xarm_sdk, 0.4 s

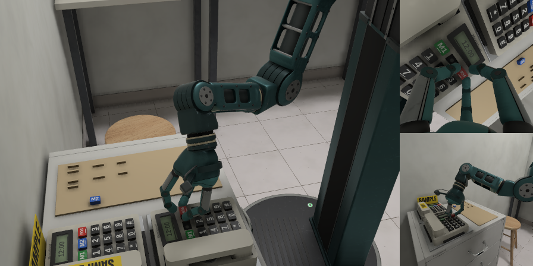R 423 303 61, 34 7 -94, 62 -77 17, 21, tips 0 -21 152, 12 7 151, -18 10 153. Base. Camera 411 914 696, -4 -81 -58, -100 5 0
arm.set_servo_cartesian([423.5, 303.5, 61.0, 169.9, -18.0, 41.9])
arm.set_gripper_position(121)
arm.move_thumb(0.0, -21.5, 152.3)
arm.move_index(12.3, 7.1, 150.7)
arm.move_middle(-17.9, 10.4, 152.8)
base.move(0.0, 0.0, 0.0)

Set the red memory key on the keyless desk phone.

arm.set_servo_cartesian([423.2, 303.9, 58.4, 169.9, -18.1, 42.0])
arm.set_gripper_position(124)
arm.move_thumb(0.0, -22.5, 152.3)
arm.move_index(12.3, 7.0, 150.4)
arm.move_middle(-19.1, 10.5, 153.0)
